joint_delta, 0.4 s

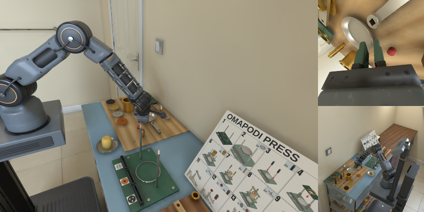R joints 21 47 98 53 40 -31, 562 -84 56, 29 44 -85, -46 -71 -53, 15. Torso joints 539. Base. Camera 251 -761 557, 44 75 -49, 88 -48 5

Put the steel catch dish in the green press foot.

R480542477526481486485 B500500500
